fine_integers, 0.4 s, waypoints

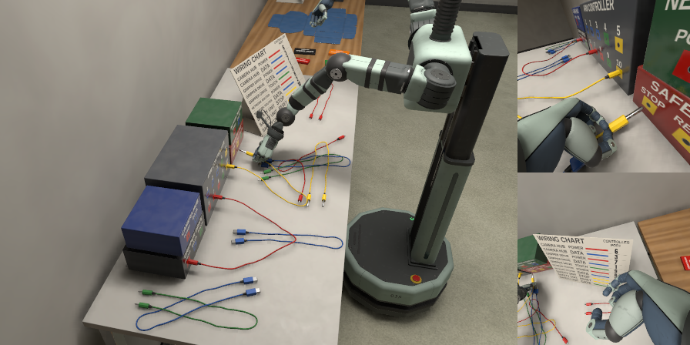R 480 -311 1158, -11 84 -53, 65 -35 -68, 14, tips 14 20 90, 14 58 91, 5 37 62, -8 34 56. L 645 193 824, 56 -18 -81, 2 -97 23, 0, tips 14 -30 91, 16 -43 92, 6 -38 53, -8 -37 47. Base. Camera 338 1475 1867, 17 -74 -65, -98 -21 -1
47962,-31097,115759,-19913,-8050,-3010,1442,1368,2039,9028,1418,5824,9148,530,3658,6196,-830,3367,5588,64479,19269,82422,27907,1273,8521,0,1383,-2975,9079,1606,-4279,9163,572,-3820,5250,-830,-3670,4666,0,0,0

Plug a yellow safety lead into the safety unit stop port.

47974,-31086,115752,-19924,-8055,-3007,1438,1372,2032,9029,1400,5765,9168,557,3629,6263,-829,3367,5599,65030,19729,81381,28381,1502,7090,10,1585,-4050,8490,1793,-3378,8566,572,-3824,5244,-828,-3673,4659,1,0,0
